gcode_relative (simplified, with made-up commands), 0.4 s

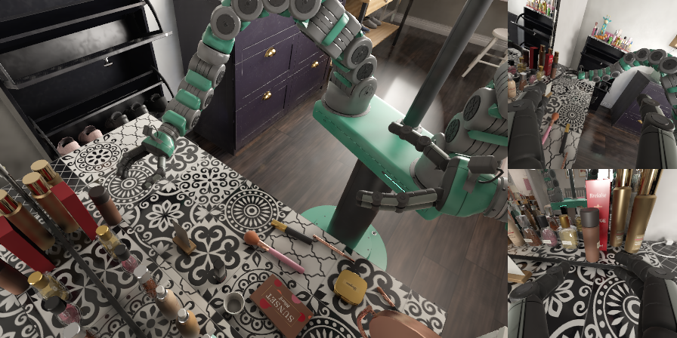R 843 -169 88, 79 53 -29, 56 -83 -1, 64, tips 0 -41 146, 12 40 147, -12 40 147. L 461 233 347, 45 -88 -15, -82 -48 32, 126, tips 0 75 145, 12 -74 147, -12 -74 147. Camera 816 410 676, -35 -58 -73, -88 48 4

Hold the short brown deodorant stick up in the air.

T1 G91 G1 X1.8 Y2.4 Z-1.5 A0.0 B0.0 C0.0 S64.5
T2 G91 G1 X0.0 Y0.1 Z0.0
